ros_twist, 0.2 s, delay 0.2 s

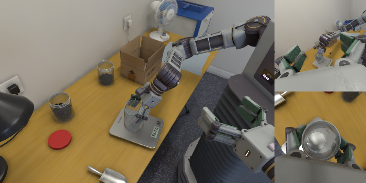R 643 -108 103, 55 -1 -83, -1 -100 0, 89. L 489 162 395, 15 -99 -7, -99 -15 -3, 112. Camera 780 416 731, -20 -71 -68, -97 22 5

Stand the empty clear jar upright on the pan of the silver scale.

right_twist: {linear: {x: -0.001, y: 0.003, z: 0.003}, angular: {x: 0.00, y: 0.00, z: 0.00}}
right_gripper: {position: 0.112}
left_twist: {linear: {x: 0.000, y: 0.000, z: 0.000}, angular: {x: 0.00, y: 0.00, z: 0.00}}
left_gripper: {position: 0.112}
